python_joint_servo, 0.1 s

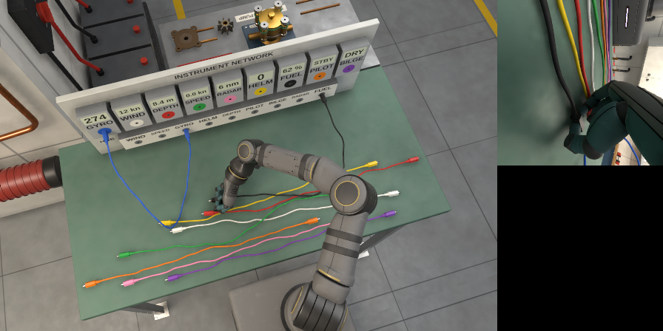R joints 43 71 63 95 -17 63 -163, 438 152 2, 26 59 -76, -96 27 -11, 5, tips 14 26 91, 15 50 91, 6 36 62. Torso joints 580. Base. Camera 71 149 1181, 35 -10 -93, -29 -96 -1
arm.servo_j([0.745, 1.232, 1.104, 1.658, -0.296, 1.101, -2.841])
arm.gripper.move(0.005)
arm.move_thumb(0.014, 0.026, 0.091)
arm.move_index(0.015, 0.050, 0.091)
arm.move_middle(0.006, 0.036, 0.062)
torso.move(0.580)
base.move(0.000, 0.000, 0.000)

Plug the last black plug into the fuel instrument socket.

arm.servo_j([0.743, 1.236, 1.100, 1.654, -0.300, 1.098, -2.843])
arm.gripper.move(0.000)
arm.move_thumb(0.017, 0.049, 0.077)
arm.move_index(0.020, 0.029, 0.075)
arm.move_middle(0.006, 0.036, 0.059)
